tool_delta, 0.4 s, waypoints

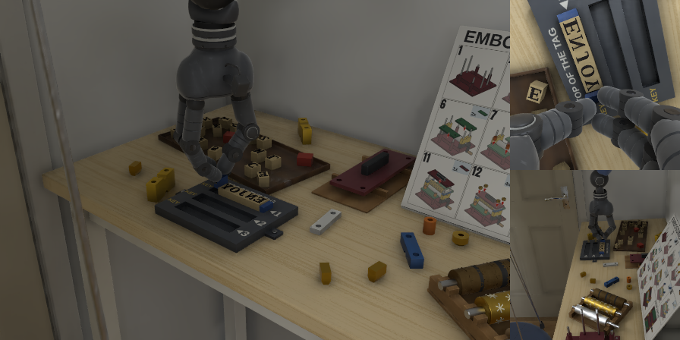R -61 368 801, -2 100 1, -90 -1 -44, 0, tips 0 -10 176, 15 12 179, -15 7 177. Base. Camera 423, -1 43 90, 100 2 0

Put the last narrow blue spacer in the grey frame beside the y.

R501503506500500500500t500503499i500495498m500500500 B500500500
